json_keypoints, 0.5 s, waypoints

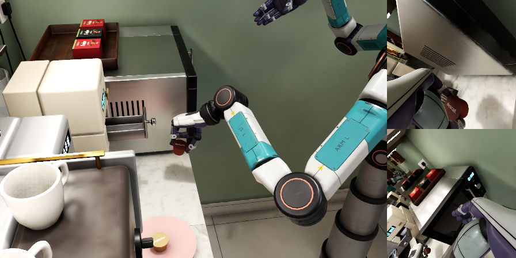R 449 -48 429, -2 94 -35, 93 -11 -36, 93, tips 15 -10 122, 21 103 119, 4 105 123, -13 105 119, -28 101 98. L 505 363 120, 13 28 -95, -97 -16 -18, 17, tips 15 -20 122, 16 -73 123, 7 -32 75, -8 -28 68, -17 -31 59. Camera -17 1026 749, 48 -67 -56, -81 -59 1
{"right": {"points": [451.2, -160.5, 470.7, 396.5, -41.5, 449.5, 501.2, -54.5, 408.6], "thumb": [14.8, -9.7, 122.0], "index": [21.3, 103.4, 119.1], "middle": [3.9, 105.1, 122.9], "ring": [-12.6, 105.4, 119.5], "little": [-28.4, 101.5, 98.4]}, "left": {"points": [489.0, 328.9, 234.1, 486.7, 360.1, 116.8, 522.9, 366.0, 123.6], "thumb": [15.1, -20.0, 121.9], "index": [15.5, -72.7, 123.2], "middle": [6.9, -32.0, 75.3], "ring": [-8.1, -28.4, 68.0], "little": [-16.5, -30.8, 58.8]}}

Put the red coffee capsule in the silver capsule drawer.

{"right": {"points": [451.0, -160.5, 470.9, 396.5, -41.5, 449.6, 501.1, -54.6, 408.7]}, "left": {"points": [466.2, 344.6, 347.8, 486.3, 379.0, 234.1, 507.7, 382.1, 241.0], "thumb": [16.2, -37.0, 117.9], "index": [16.4, -55.8, 120.2], "middle": [6.9, -32.0, 71.3], "ring": [-8.0, -28.4, 62.9], "little": [-16.6, -30.8, 56.8]}}
